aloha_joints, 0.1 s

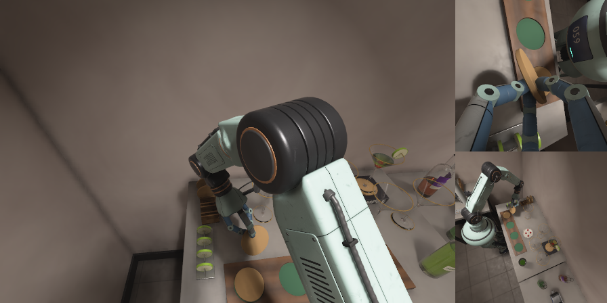R joints -26 38 97 -14 80 -115, 356 116 158, -46 -46 -76, -82 56 16, 4, tips 0 -9 146, 12 8 147, -6 1 144. Torso joints 311. Base. Camera 53 203 751, 75 -6 -66, -8 -100 0
[-0.450, 0.669, 1.686, -0.250, 1.396, -2.007, 0.03, 0.000, -0.009, 0.146, 0.012, 0.008, 0.147, -0.006, 0.001, 0.144, 0.311, 0.000, 0.000, 0.000]

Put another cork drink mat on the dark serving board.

[-0.417, 0.711, 1.771, -0.292, 1.392, -2.094, 0.00, 0.000, 0.000, 0.141, -0.003, -0.002, 0.138, 0.005, -0.002, 0.138, 0.311, 0.000, 0.000, 0.000]
